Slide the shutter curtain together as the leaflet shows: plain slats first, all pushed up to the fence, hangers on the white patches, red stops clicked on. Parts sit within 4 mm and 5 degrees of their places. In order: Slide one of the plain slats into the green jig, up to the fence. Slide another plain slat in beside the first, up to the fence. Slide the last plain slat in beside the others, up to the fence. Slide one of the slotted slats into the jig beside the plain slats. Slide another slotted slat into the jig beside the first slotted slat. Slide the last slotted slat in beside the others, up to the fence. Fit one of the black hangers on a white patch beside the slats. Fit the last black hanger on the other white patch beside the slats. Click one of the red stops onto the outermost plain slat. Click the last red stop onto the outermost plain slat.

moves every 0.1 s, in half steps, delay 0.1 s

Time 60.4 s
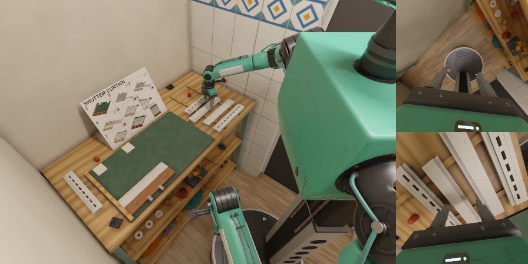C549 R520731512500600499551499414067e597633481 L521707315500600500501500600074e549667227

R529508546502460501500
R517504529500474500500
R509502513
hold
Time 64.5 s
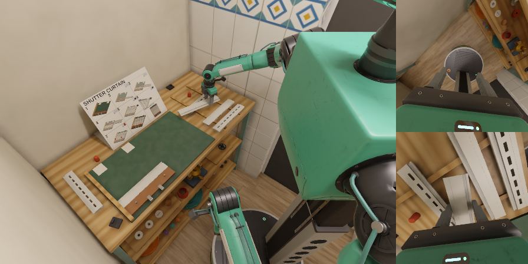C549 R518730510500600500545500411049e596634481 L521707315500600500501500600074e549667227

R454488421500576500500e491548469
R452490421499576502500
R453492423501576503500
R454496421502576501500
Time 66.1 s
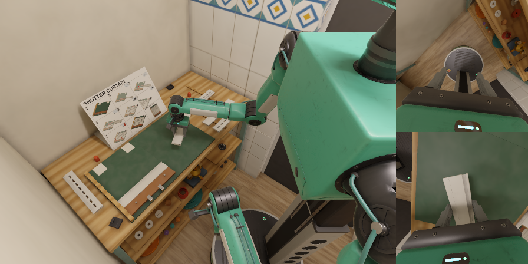C549 R475731442500600499404500528049e567677428 L521707315500600500501500600074e549667228

R461528438502550501500
R469532451502532501500
R478532464500516500500
R486528479499506502500
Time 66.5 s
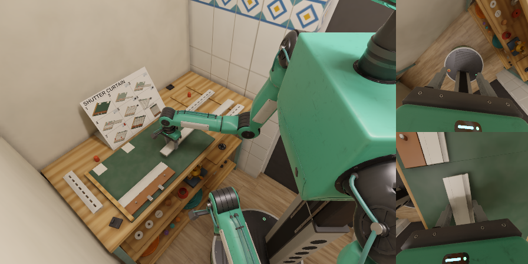C549 R466737429500600500421500562049e558679412 L521707315500600500501500600074e549667228

R494518490
R500512496
hold
hold
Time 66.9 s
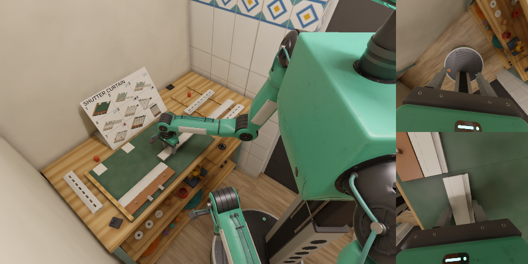C549 R464741426500600500423500564049e556679410 L521707315500600500501500600074e549667227

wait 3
R502500501
hold
hold
R502502501
R502508501501502498500
R500514500
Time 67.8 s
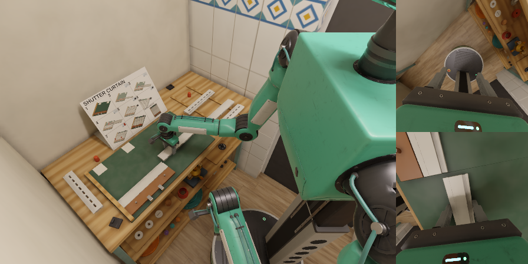C549 R464741426500600500423500564049e556679410 L521707315500600500501500600074e549667227

R500512500500502500500
R500508500
R501506498
R498506495
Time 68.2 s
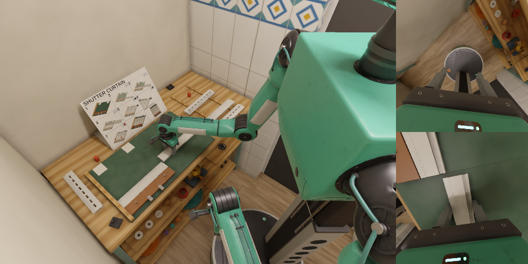C549 R464743426500600500424500565049e555679410 L521707315500600500501500600074e549667227

R497504492
R495504491
R495504491
R494504490
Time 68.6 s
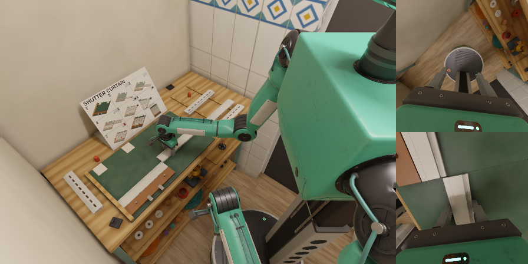C549 R462743424500600500424500565049e554678409 L521707315500600500501500600074e549667227

R495504488
R495504488
hold
hold
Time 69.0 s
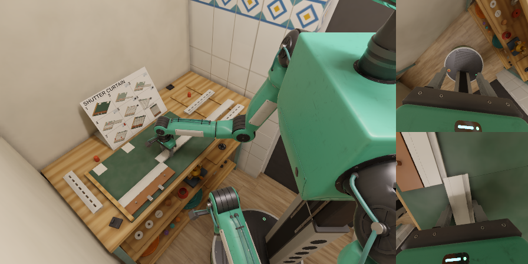C549 R461743422500600500424500565049e552678408 L521707315500600500501500600074e549667227

hold
R498504495
R494504490
R487504482
R481504475
